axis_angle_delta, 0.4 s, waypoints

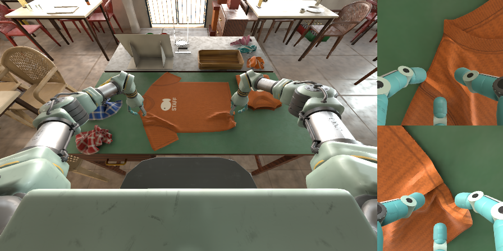R 603 -298 874, -1 -3 -100, -96 -28 1, 42, tips 0 -30 147, 25 15 146, -25 14 147. L 593 308 874, -1 3 -100, 99 -14 -1, 40, tips 0 28 146, 24 -14 146, -24 -14 146. Base. Head 0 58. Camera 97 0 1513, 53 0 -85, 0 -100 0

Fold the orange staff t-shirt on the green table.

right position: 0.4 -0.4 -0.8; rotation: -0.09 0.03 1.00 5.0; gripper: 5.8; thumb: 0.0 -1.0 0.0; index: 0.9 0.5 0.0; middle: -0.9 0.5 0.0
left position: 0.2 0.6 -1.0; rotation: 0.11 0.04 -0.99 3.0; gripper: 5.4; thumb: 0.0 0.9 0.0; index: 0.8 -0.5 0.0; middle: -0.8 -0.5 0.0
base: 0.0 0.0 0.0
head: -0.2 -0.1
